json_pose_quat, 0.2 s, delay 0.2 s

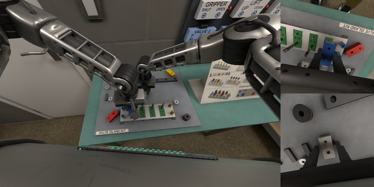R 425 5 854, -1 0 -100, 10 -100 0, 46. L 287 57 923, 0 0 -100, -16 99 0, 29. Base. Head 4 57. Camera 110 5 1330, 54 4 -84, 7 -100 0
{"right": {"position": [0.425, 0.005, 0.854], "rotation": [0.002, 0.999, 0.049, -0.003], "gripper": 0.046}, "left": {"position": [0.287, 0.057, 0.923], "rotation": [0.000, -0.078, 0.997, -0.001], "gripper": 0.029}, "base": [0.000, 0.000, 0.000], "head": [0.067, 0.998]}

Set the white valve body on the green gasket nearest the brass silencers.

{"right": {"position": [0.425, 0.004, 0.853], "rotation": [0.002, 0.999, 0.048, -0.002], "gripper": 0.006}, "left": {"position": [0.287, 0.057, 0.889], "rotation": [0.001, -0.078, 0.997, -0.001], "gripper": 0.000}}
